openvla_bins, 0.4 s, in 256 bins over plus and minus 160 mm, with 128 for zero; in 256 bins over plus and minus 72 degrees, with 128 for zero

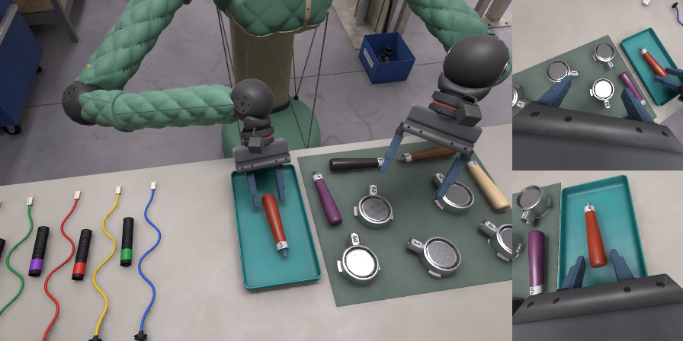R 27 60 723, 17 96 24, -97 20 -12, 46. L 284 13 607, -30 88 36, -85 -42 31, 92. Camera 1506, -2 -57 -82

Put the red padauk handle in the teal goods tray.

116 81 94 128 128 128 107 128 128 128 128 128 128 213
